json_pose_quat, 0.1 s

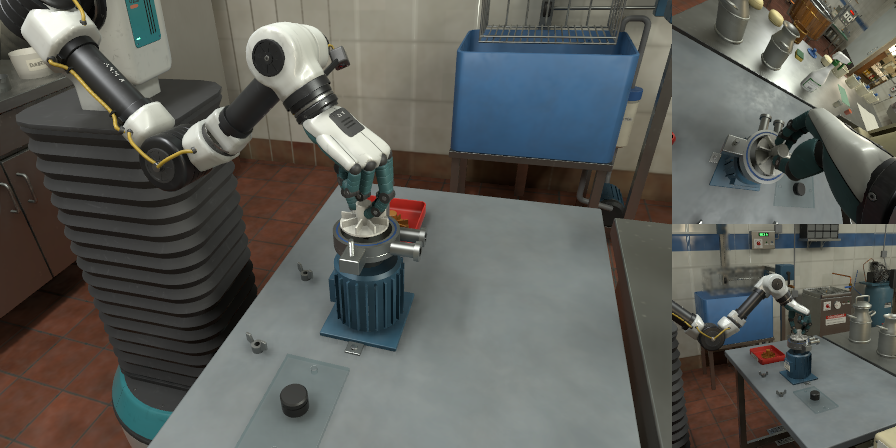R 598 -312 208, 0 0 -100, 96 -29 0, 13, tips 15 32 124, 24 60 125, 5 61 125, -10 43 56, -22 42 51. Base. Camera 754 -887 552, -28 80 -53, 96 29 -6
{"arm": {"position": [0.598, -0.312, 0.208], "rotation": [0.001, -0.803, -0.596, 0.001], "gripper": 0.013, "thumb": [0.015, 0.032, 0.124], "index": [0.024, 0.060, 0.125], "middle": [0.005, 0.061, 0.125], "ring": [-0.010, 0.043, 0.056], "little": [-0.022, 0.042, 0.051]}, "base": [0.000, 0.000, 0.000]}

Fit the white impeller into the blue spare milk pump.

{"arm": {"position": [0.599, -0.310, 0.198], "rotation": [-0.001, -0.790, -0.613, -0.002], "gripper": 0.000, "thumb": [0.016, 0.051, 0.118], "index": [0.022, 0.050, 0.122], "middle": [0.005, 0.052, 0.122], "little": [-0.021, 0.041, 0.052]}}
